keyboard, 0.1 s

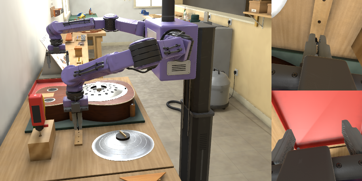R -459 412 1677, 0 100 0, -99 0 -17, 94. L -245 520 1087, 0 100 0, -99 0 -17, 8. Base. Camera 552, -1 32 95, 100 2 0

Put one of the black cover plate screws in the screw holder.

L> f2 w2 x8
